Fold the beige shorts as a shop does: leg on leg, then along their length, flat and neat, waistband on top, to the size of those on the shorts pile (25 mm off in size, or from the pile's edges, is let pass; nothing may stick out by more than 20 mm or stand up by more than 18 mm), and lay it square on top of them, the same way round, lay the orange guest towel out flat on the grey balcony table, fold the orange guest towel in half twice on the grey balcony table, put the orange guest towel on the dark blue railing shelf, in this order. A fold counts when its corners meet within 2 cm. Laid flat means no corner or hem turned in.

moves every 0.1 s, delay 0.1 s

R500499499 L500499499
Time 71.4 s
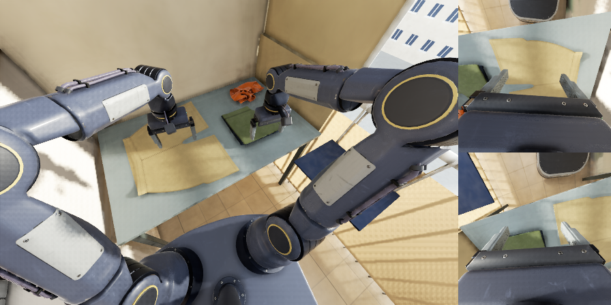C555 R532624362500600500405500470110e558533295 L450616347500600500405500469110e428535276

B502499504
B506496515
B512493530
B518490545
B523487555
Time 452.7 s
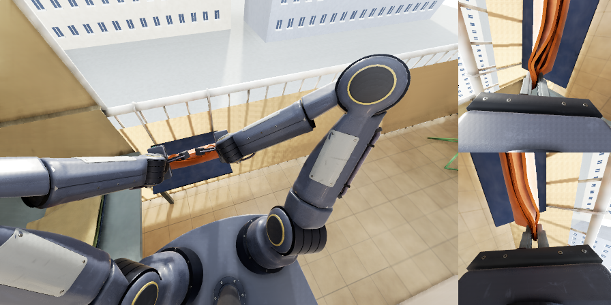C555 R486639361480576561476435573010e557544321 L433639344480577561524564427009e421533266

R492501511502501501500 L492501511502501501500
R490501514503501501500 L490501515503500501500
R488502516503501501500 L488502517503500501500
R488502517503501501500 L487502518503501501500
R488503518503500502500 L488503519503501502500
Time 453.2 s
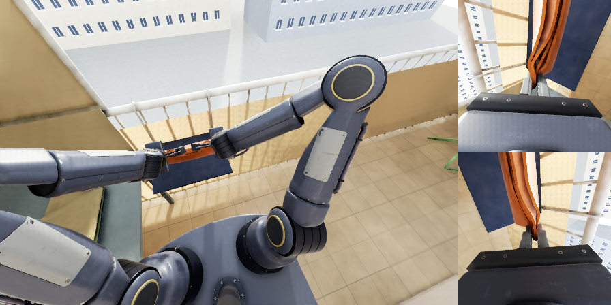C555 R481640368480574564478433571010e554548327 L428640351480574564523567429009e420535270

R488503518503500502500 L488503518503501502500
R489504518503501501500 L488504518504501501500
R489504517504501501500 L489504518504501501500
R489504518504501502500 L489504519504500502500
R489505520504500502500e493516516 L488505520504500502500
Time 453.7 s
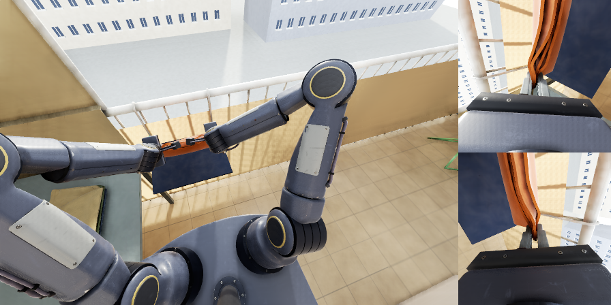C555 R474643378479570568479429567010e549554334 L422643362479570568521571433009e418539278

R488506521504500502500e493517516 L488506520504500501500
R489508521504500502500e491517515 L489508521504500501500
R489509519505500501500e490517514 L489509520505500502500
R491510516505500501500 L491509516505501502500
R493511512504500502500 L494511512504501502500
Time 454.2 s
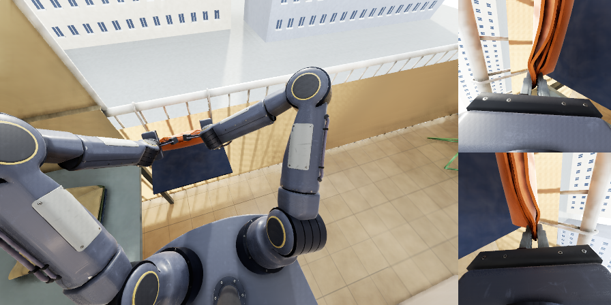C555 R468648390478565573481424562010e544562342 L415648373477565572519576438009e413546288

R496514507504500502500 L497515507504500501500
R499519504504501502500 L499519504504500501500
R500519501504501501500 L499519501503500501500
R501519498503500501500 L500519498503500501500
R503518492 L503517492
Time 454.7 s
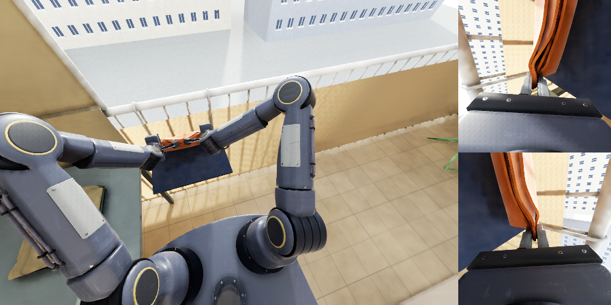C555 R466657394477560577483420557010e540572348 L413657377476560576518580442009e408555296

R505516486502500501500 L505516486502500501500
R506515482 L506515482502500501500
R506514482502500500500 L505515481
R506515482 L506515482501500500500
R505516483 L506515483
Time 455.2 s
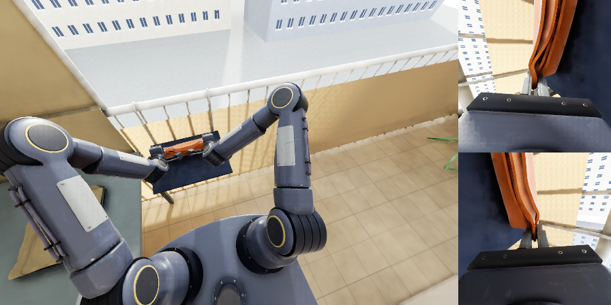C555 R468666387476558578483418555010e538578351 L415666371476558578517582445009e405562301

R505516484e498517507 L505516483
R505516484 L505516484
R505516485 L504516485
R505517485 L504517485
R505518485 L505518485
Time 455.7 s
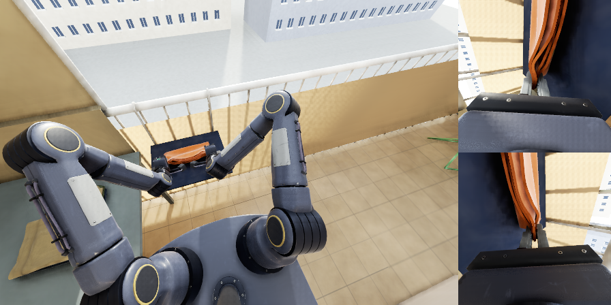C555 R471675379476557578483418555010e536587355 L418675362476558578517582445009e403570305

R505517486 L505517485
R505513487 L504513487
R504509488 L503510489
R503506491 L503507491
R502504494 L502504493
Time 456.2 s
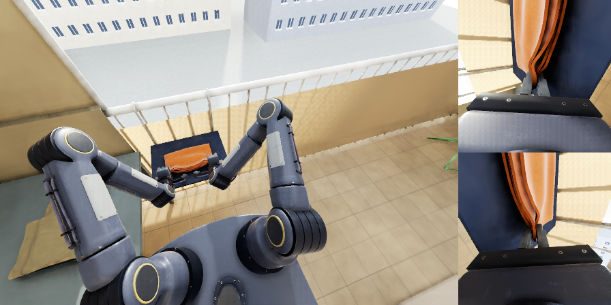C555 R473683371476557578483418555010e533595357 L420684355476558578517582445009e402579310

R501502496 L501501496
hold
hold
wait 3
R501499501
hold
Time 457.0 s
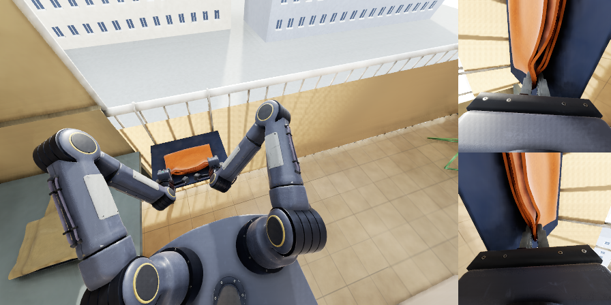C555 R473685370476557578483418555010e533597357 L421685353476558578517582445009e402581311

hold
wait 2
R500497500500500501514 L500497500501500500514
R499495502500500500524 L499495502500500500525
R499494503 L499495503
R499494503500500500526 L499494504501500500537
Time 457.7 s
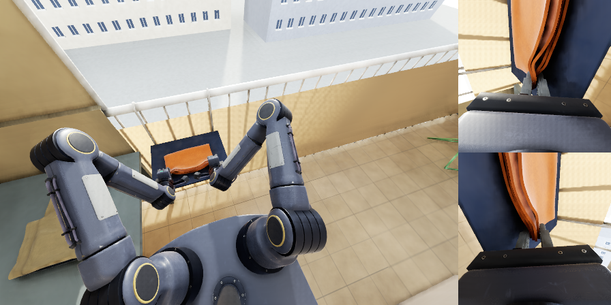C555 R473684371476557578483418555027e533595357 L420684354476558578517582445009e401579310

R500495503 L499494503
R500495503501500500504 L499495503500500500526
R500496501 L499496501
R502498499 L499498498
R506499497 L497500493
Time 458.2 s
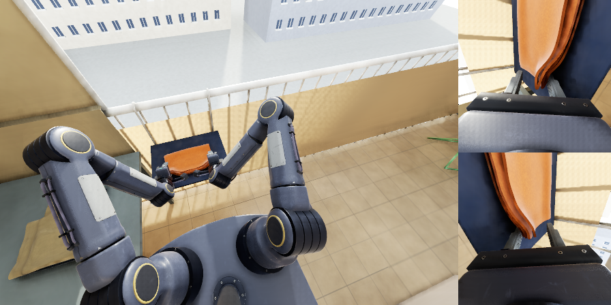C555 R473681373476557578483418554050e534593356 L420682356476558578517582445050e401577309

R509500495 L496500490
R511500493 L495499488
R513499492 L494499486
R514498491 L494499484
R514497489499500500507 L495497484500500500508
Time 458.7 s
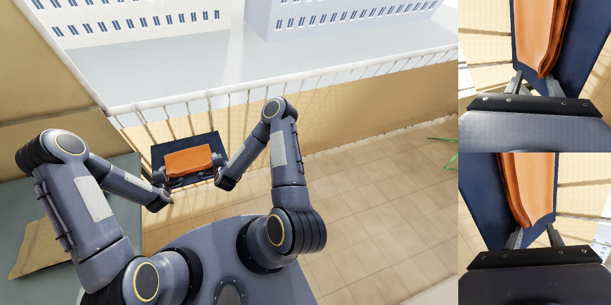C555 R479681369476557578483418554050e537593356 L417682350476558578517582445050e399577307

R514491487497500499500 L496491482498500500500
R513484486495500499516 L498484481495500499516
R508478487493500498500 L501477484492500498500
R502475490492500497519e512464486 L504474491491500497524
R499472493491501497500e513460482 L505473495491500497500
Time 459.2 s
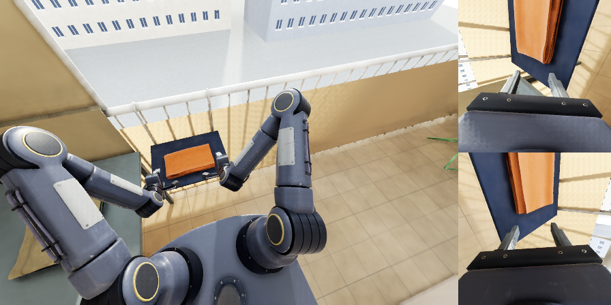C555 R484674363477564573481423561073e543584353 L416674341477565573519576438066e397567300

R497472495489501496507 L505472498490500497507
R494472497489500496500 L506472501489500497500
R492475498490500497500 L507475503489500497500
R495485499493500499500 L506485503493500497500
R498494500 L503493501
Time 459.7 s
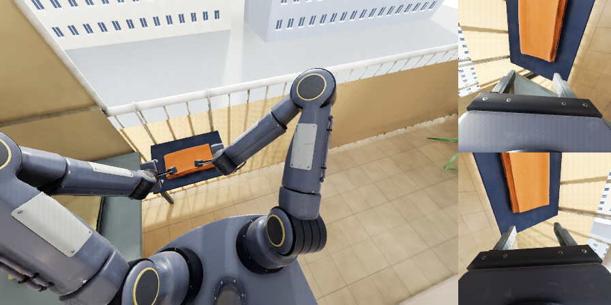C555 R482661362482577561477436574080e548562342 L418661342481577560523563426080e408544282

L500499499
hold
L500500499
hold
R500500498 L500500499
hold
L500500499
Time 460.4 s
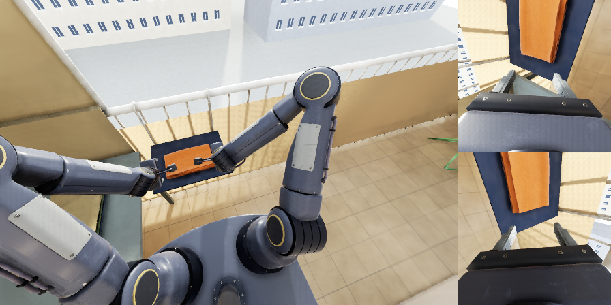C555 R482660362482579559477438575080e549561340 L419660342482579559524561425080e410543280

hold
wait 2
R502497497500500499503 L501497497
R504494495499500499507 L502494494500500500507
R506489492 L503489490499500500500
R508485489499500500515 L503486488498500500515
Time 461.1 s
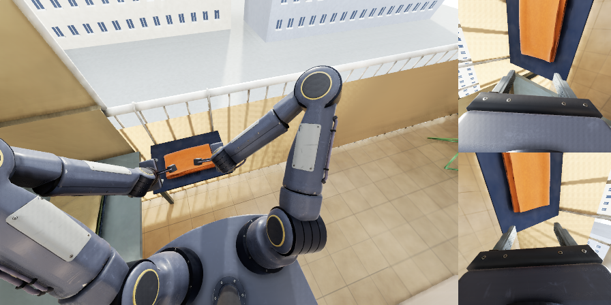C555 R482659361482579559476439575080e549559339 L419659341482579559524561425080e410542279

R510482486498500500500 L504482485498500499500
R512479484497500499508 L504479481497500499519
R513477482497500499500 L504477479497500499500
R513478483497500499505 L505478481497500499505
R511481486497500499500 L504481484
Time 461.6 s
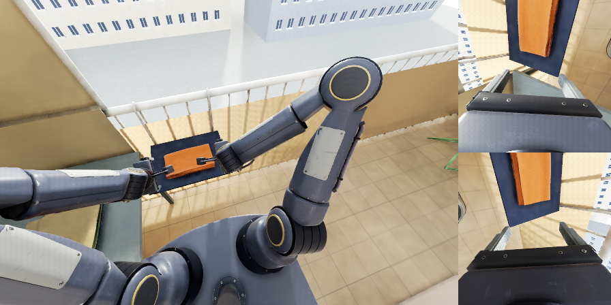C555 R487650354483581556476442578103e555548326 L421650333483582555524558422103e416534262

R509485489e512488477 L503485486498500500500
R507489491499500499500 L502490490498500500500
R504493494 L502493494
R502496497499500500500 L501496496499500500500
hold
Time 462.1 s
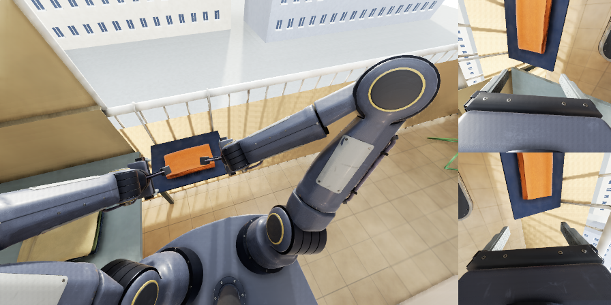C555 R492641348484583553475445580108e561541314 L423641326484584553525555420108e416532249

hold
hold
hold
hold
hold
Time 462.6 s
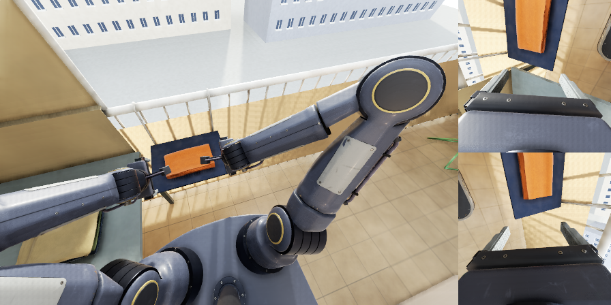C555 R492641348484584552475446580108e561541313 L423641326484584552525554420108e416532249

hold
hold
hold
hold
hold
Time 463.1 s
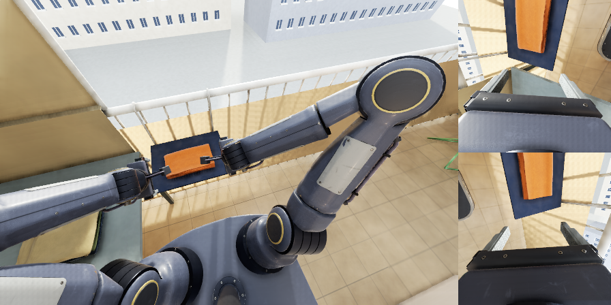C555 R492641348484584552475446580108e561541313 L423641326484584552525554420108e416532249

done
